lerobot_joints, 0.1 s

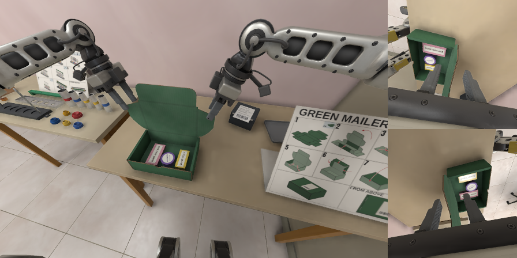R joints 99 32 -91 98 -76 74 -16, 452 -37 224, 4 34 -94, -99 15 1, 44. L joints 89 50 -80 77 -74 93 -70, 507 261 211, -6 -34 -94, 99 -15 -1, 44. Torso joints 406. Base. Head 3 46. Camera 121 3 480, 70 4 -72, 5 -100 0
{"right_j1.pos": 99.2, "right_j2.pos": 32.0, "right_j3.pos": -90.5, "right_j4.pos": 98.0, "right_j5.pos": -75.6, "right_j6.pos": 73.9, "right_j7.pos": -15.6, "right_grip.pos": 40, "left_j1.pos": 89.3, "left_j2.pos": 50.4, "left_j3.pos": -79.7, "left_j4.pos": 76.9, "left_j5.pos": -73.6, "left_j6.pos": 93.3, "left_j7.pos": -69.9, "left_grip.pos": 40, "t1.pos": 405.9, "forward.pos": 0.0, "left.pos": 0.0, "turn_left.pos": 0.0, "pan.pos": 2.9, "tilt.pos": 45.8}

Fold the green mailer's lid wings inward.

{"right_j1.pos": 96.3, "right_j2.pos": 29.2, "right_j3.pos": -92.9, "right_j4.pos": 95.0, "right_j5.pos": -78.6, "right_j6.pos": 70.5, "right_j7.pos": -16.9, "right_grip.pos": 40, "left_j1.pos": 87.3, "left_j2.pos": 50.6, "left_j3.pos": -81.1, "left_j4.pos": 78.8, "left_j5.pos": -74.2, "left_j6.pos": 89.6, "left_j7.pos": -69.2, "left_grip.pos": 40, "t1.pos": 405.9, "forward.pos": 0.0, "left.pos": 0.0, "turn_left.pos": 0.0, "pan.pos": 3.0, "tilt.pos": 45.7}
